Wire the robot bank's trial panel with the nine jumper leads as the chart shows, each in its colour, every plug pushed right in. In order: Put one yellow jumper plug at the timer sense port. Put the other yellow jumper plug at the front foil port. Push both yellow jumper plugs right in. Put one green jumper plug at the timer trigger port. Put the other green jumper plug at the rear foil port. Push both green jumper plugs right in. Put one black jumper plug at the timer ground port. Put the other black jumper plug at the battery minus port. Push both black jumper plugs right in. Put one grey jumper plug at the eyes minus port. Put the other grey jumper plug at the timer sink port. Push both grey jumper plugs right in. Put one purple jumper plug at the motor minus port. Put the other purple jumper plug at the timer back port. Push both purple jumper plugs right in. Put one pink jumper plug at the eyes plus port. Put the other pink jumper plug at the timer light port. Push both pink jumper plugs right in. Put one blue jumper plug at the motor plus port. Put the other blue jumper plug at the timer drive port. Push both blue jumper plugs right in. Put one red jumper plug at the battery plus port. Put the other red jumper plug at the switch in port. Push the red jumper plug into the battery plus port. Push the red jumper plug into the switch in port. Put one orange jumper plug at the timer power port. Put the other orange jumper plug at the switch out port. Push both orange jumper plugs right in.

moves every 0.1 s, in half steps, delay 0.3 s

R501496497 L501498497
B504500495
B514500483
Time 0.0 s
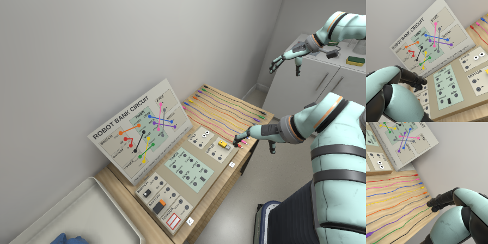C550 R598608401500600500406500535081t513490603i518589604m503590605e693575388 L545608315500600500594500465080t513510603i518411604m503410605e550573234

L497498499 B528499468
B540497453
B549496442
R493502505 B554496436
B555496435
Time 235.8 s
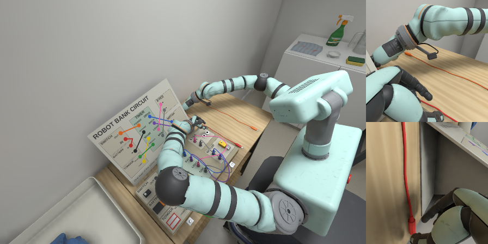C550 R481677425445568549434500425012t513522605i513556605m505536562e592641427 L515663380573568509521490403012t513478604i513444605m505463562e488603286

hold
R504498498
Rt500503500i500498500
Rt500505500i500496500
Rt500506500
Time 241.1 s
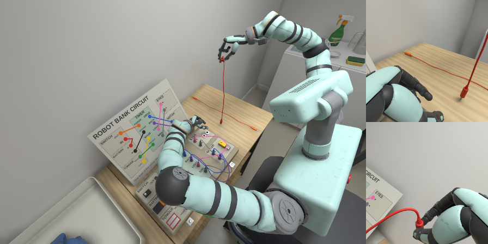C550 R535595416453586482417464543002t512530605i513550605m505538554e640600428 L515663380573568509521490403012t513478604i513444605m505463562e488603286

hold
hold
hold
hold
hold
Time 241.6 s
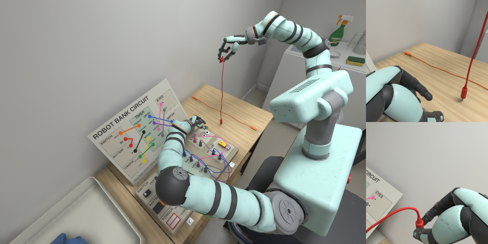C550 R535595416453586482417464543001t513530604i513550606m505537555e640600428 L515663380573568509521490403012t513478604i513444605m505463562e488603286

hold
hold
hold
hold
hold
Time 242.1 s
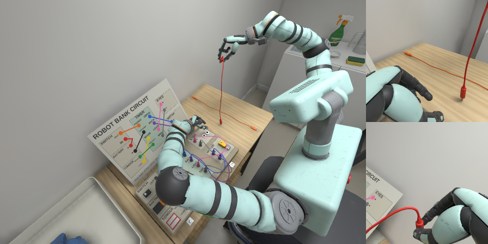C550 R535595416453586482417464543001t513530604i513550606m505537555e640600428 L515663380573568509521490403012t513478604i513444605m505463562e488603286

L509502505500502500500
L520508515501506497500
Rt500505499i501494498 L532516528502510495500
R502496499 L543524538503514492500
L547526543505514491500
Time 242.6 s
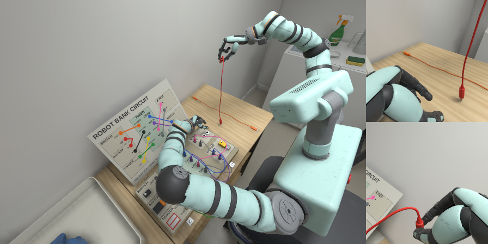C550 R535595416453587482417464543001t513530604i513550606m505537555e640600428 L516663382574567508519490402012t513478604i513444605m505463562e488603287

L548526540505514491500
L546522530503512492500
L542514521502508495500
L534506509
L527502501
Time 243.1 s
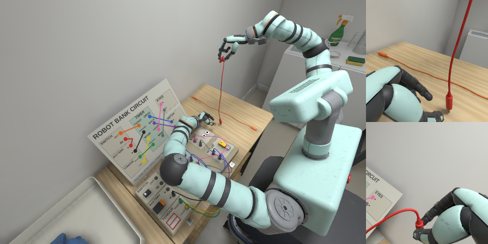C550 R535595416453587482417464543001t512529605i513550605m505537555e640600428 L528671392579562499506492400012t513478604i513444605m505463562e487613300

L519500498
L512498497
hold
hold
hold
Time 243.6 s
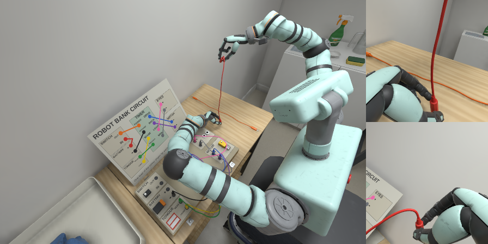C550 R535594416453586482417464543001t512529605i513550605m505537555e640600428 L536673394580560498503493400012t513478604i513444605m505463562e488615306

hold
hold
hold
hold
L499498498
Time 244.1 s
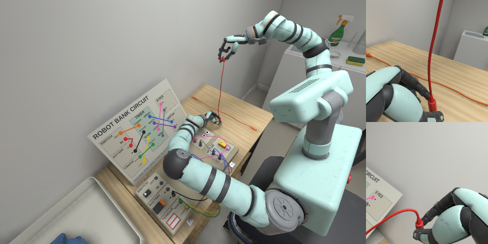C550 R535595416453586482417464543001t512529605i513550605m505537555e640600428 L536673394580560498503493400012t513478604i513444605m505463562e488615306

L498498501t500498500i500502500
Lt499496500i500504500
Li500505500
Lt500496500i501505500
Lt500497500i500505500
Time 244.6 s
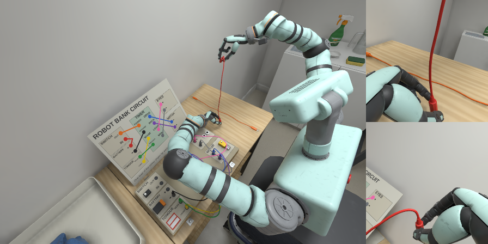C550 R535595416453586482417464543001t512529605i513550605m505537555e640600428 L535673395580560498503493400009t513476604i513445605m505463562e488616306

Lt500497500i500505500
Lt500497500i500505500
Lt500498500i500503499
Lt501493498i501507497m500500498
Lt501488496i502511495m500500497
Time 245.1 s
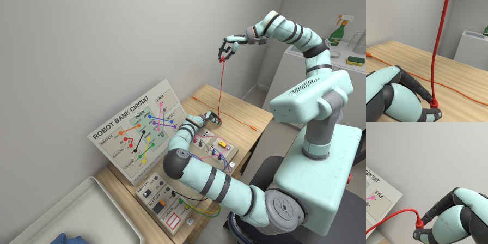C550 R535595416453586482417464543001t512529605i513550605m505537555e640600428 L536673395580560498503493400003t512473604i513451606m505463562e488616306

hold
Lt501487496i502511496m500500497
hold
Lm500500497
Lt502488496
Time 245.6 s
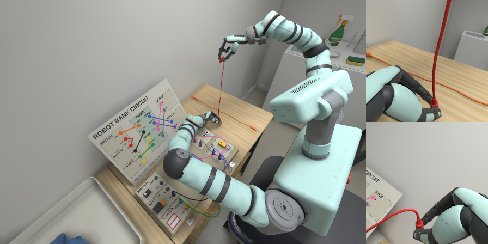C550 R535595416453586482417464543001t512529605i513550605m505537555e640600428 L536673395580560498503493400001t512472604i514453605m505463559e488616306

R500498496 L499496498
R498498490498500501500 L498488496m500500498
R494498485497498499500 L497476493501498502500
R484502474495496498500 L493458488
R475506463492496497500t502506498 L486442482502500504500m500500498
R464514452491494495500 L474434476502502504500
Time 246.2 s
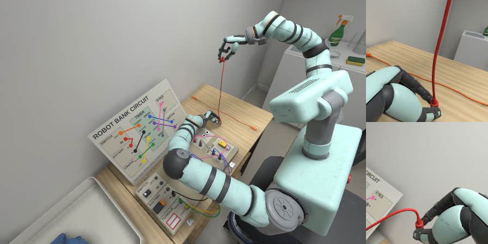C550 R535595415453586481417464543001t512529605i513550605m505537555e639599428 L535671394580560498503493400001t513471604i514452605m505463555e489614305

R454520446489492496500e452490495 L461430471502504504500
R446528441487492495500 L448432466501508506500
R443534435487490495500t500508498i501493498 L439438461501512508500
R443536433487490495500t500506498i501494498 L434442459501512508500
R442534436487492495500t500507498i501493498m500501499 L432448455501510506500
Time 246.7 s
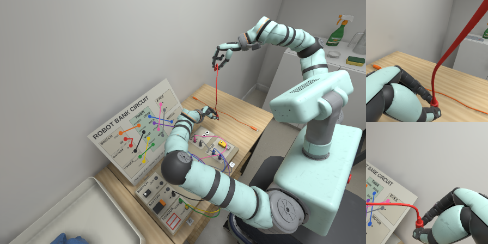C550 R525599403458586471413471541001t513530604i513550605m505537555e628597426 L528655389577563498502494400001t513471604i514452605m505463553e490603295

R448532440489492494500t500508497i501492497 L432458449501508506500
R453530442489492496500t501510497i502490497m500501498 L431470443502506505500
R457526447489494496500t501511496i502489496 L430480439502502504500
R459522450489494496500t501512496i502488496 L427490434500498504500
R461522451490494498500t501510497i501490496e448508481 L427494432501496506500
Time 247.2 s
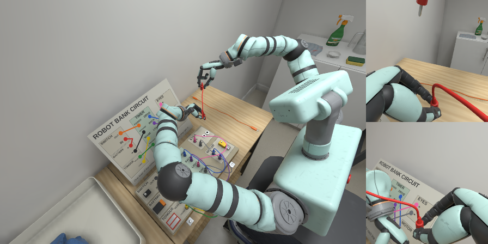C550 R511608387466585459409481537001t513530604i513550605m505538554e614597424 L511643378573568493495495400001t513471604i514452605m505463553e489600286

R461522451490494498500t501509498i501491497 L428496431501496506500
R461522451490494498500t501510497i502490497 L428496431500496504500
R463524451490494498500t501509497i501492497 L428496431500498504500
R465526445492494497500t501510496i502490496 L434498428500496504500
R469528439492496497500t501511496i502489496 L444500426502494504500
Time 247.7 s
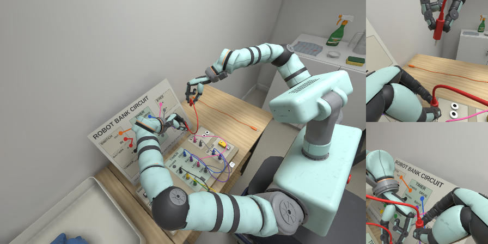C550 R498617372473581448406489532001t513530605i513549605m506538553e596600418 L488641358570572496498497400001t513471604i514452605m505463553e487603270

R476532430493496499500t501508498i501493498 L457500421502494504500e505510456
R483534422493496499500t500506498i500494498 L468500416500494504500e510506452
R486538417493496499500t500505499i500495499m500499501 L476500415500492504500
R487540414493496499500i501495498 L478502414499492503500
R488542413495496498500m500499502e458508453 L478502416499492503500
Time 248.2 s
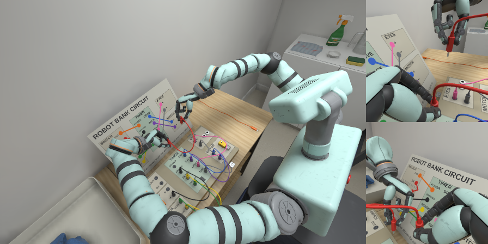C550 R489624357478578442404494528001t513530604i514550605m506538553e586603412 L473641340568574501502499400001t513471604i514452605m505463553e488606259

R487540414495498498500t501506498i501494498 L479502417499492503500
R490536422495498498500 L483502422499494503500
R493530433496498500500t501508498i501493498 L486500434499494503500
R495520454496498500500t501506498i501494498m500501499 L491498454
R499510472t501505499 L497496473501498502500
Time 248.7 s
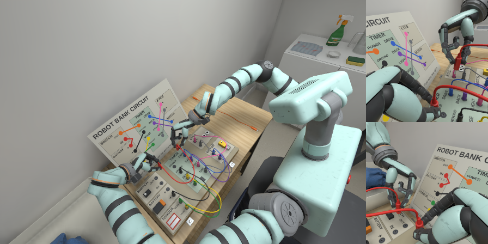C550 R484636333482575436403498525001t512530605i513550605m506537555e575605400 L465642317565575507511499401001t513471604i514452605m505463553e493611242

R501504488m500501500 L501496488
R503498497i501495499m500500501 L503496497498500501500
Rt501506498
hold
hold
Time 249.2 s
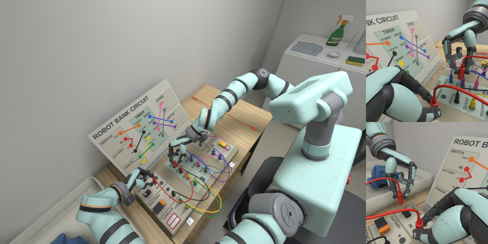C550 R482642321484573434403500524002t513529605i513549605m506538554e570607393 L462643305564576509515500401001t513471604i514452605m505463553e496614235

hold
L505496502
R505498502
L505496502
hold
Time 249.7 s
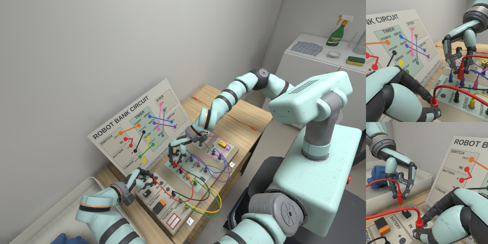C550 R482642321484573434403500524001t513530604i514550606m506538555e569607392 L462643305564576509515499401001t513471604i514452605m505463553e496614236

hold
hold
B500504500
B500516500
B500529500
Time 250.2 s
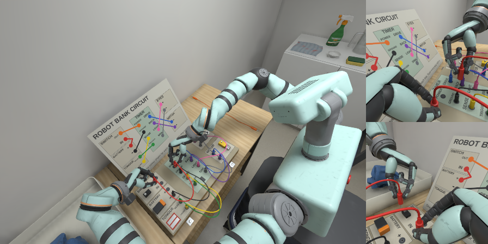C550 R482642321484573434403500524001t513530604i514550606m506538555e570607393 L463643306564576509514499401001t513471604i514452605m505463553e496614236

B500535500
B500528500
B500514500
hold
hold
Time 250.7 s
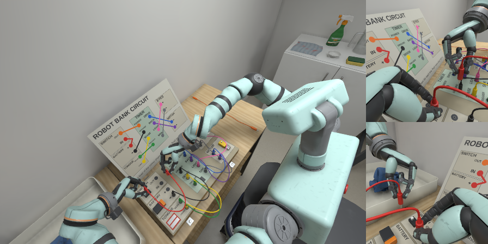C550 R472643310484574435403500524001t513530604i514550606m506538555e561607383 L452644294564576509514500401001t513471604i514452605m505463553e487614226

hold
R496500491
hold
hold
Lt503488496m500499499
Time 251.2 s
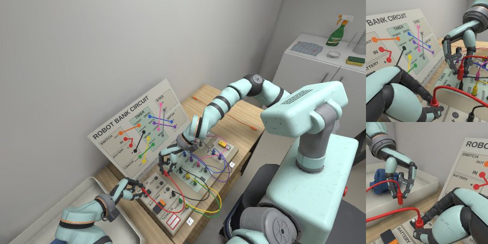C550 R473642311484573434403499524001t513530604i514550606m506538555e560607382 L454643296564577509514499401001t513471604i514452605m505463553e486614225

hold
hold
hold
R501504497 L501500497t501492498i501507498
R503510497 L503504497500498500500t500495499i500504499m500500501
